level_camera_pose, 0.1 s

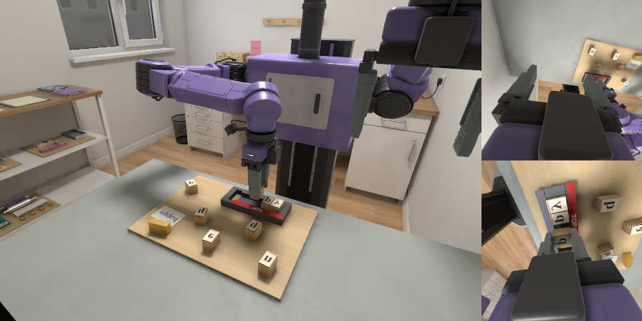R 47 361 556, 0 100 0, -47 0 -88, 35. L 189 108 279, 0 100 0, -88 0 47, 94. Camera 436, 0 46 89, 100 -1 0
R512590389500600500453500412035 L547527320500600500412500547094

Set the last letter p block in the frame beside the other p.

R512594389500600500453500412000
